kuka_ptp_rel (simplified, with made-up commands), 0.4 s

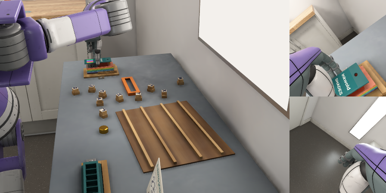R joints 154 26 -78 132 -86 100 -74, 355 -9 281, 0 0 -100, 100 0 0, 96, tips 15 -12 123, 21 106 124, 4 106 125, -13 107 122. L joints 113 115 110 84 -80 -43 -26, -461 416 59, 0 -1 -100, 100 0 0, 46, tips 15 -16 124, 24 -77 125, 6 -77 125, -10 -42 57. Torso joints 356. Base. Camera 904 380 532, -89 15 -43, 18 98 -3

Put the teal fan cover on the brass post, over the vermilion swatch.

R: PTP_REL {A1 -0.01, A2 -0.05, A3 -0.02, A4 -0.05, A5 -0.02, A6 0.00, A7 -0.01}
L: PTP_REL {A1 0.80, A2 -0.45, A3 0.08, A4 -0.49, A5 -0.33, A6 0.99, A7 0.96}
L: GRIP(31.9)
